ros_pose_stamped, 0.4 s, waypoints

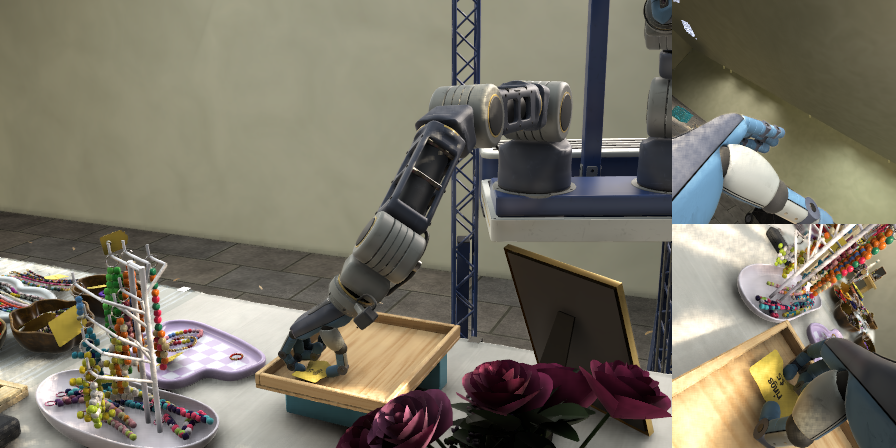R 800 -499 69, 0 0 -100, -17 -98 0, 18, tips 14 17 90, 15 58 91, 5 37 59, -9 34 53. L 667 -73 581, 53 -84 15, -77 -54 -34, 81, tips 13 10 103, 18 -89 104, 3 -89 105, -11 -90 102. Camera 1799 -338 583, -95 -12 -28, -11 99 -4
right_pose: {position: {x: 0.7997, y: -0.4989, z: 0.0686}, orientation: {x: -0.996, y: 0.087, z: 0.000, w: 0.001}}
right_gripper: {position: 0.0181}
right_thumb: {thumb_x: 0.0139, thumb_y: 0.0167, thumb_z: 0.0901}
right_index: {index_x: 0.0146, index_y: 0.0583, index_z: 0.0909}
right_middle: {middle_x: 0.0054, middle_y: 0.0365, middle_z: 0.0588}
right_ring: {ring_x: -0.0086, ring_y: 0.0340, ring_z: 0.0526}
left_pose: {position: {x: 0.6673, y: -0.0732, z: 0.5806}, orientation: {x: 0.509, y: -0.409, z: 0.716, w: 0.245}}
left_gripper: {position: 0.0806}
left_thumb: {thumb_x: 0.0126, thumb_y: 0.0103, thumb_z: 0.1033}
left_index: {index_x: 0.0178, index_y: -0.0890, index_z: 0.1043}
left_middle: {middle_x: 0.0033, middle_y: -0.0895, middle_z: 0.1053}
left_ring: {ring_x: -0.0106, ring_y: -0.0901, ring_z: 0.1021}

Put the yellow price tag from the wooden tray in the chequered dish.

right_pose: {position: {x: 0.7992, y: -0.4994, z: 0.0718}, orientation: {x: -0.996, y: 0.087, z: 0.000, w: 0.001}}
right_gripper: {position: 0.0000}
right_thumb: {thumb_x: 0.0142, thumb_y: 0.0247, thumb_z: 0.0886}
right_index: {index_x: 0.0153, index_y: 0.0501, index_z: 0.0886}
right_middle: {middle_x: 0.0054, middle_y: 0.0365, middle_z: 0.0546}
right_ring: {ring_x: -0.0086, ring_y: 0.0340, ring_z: 0.0501}
left_pose: {position: {x: 0.6672, y: -0.0731, z: 0.5807}, orientation: {x: 0.509, y: -0.409, z: 0.717, w: 0.246}}
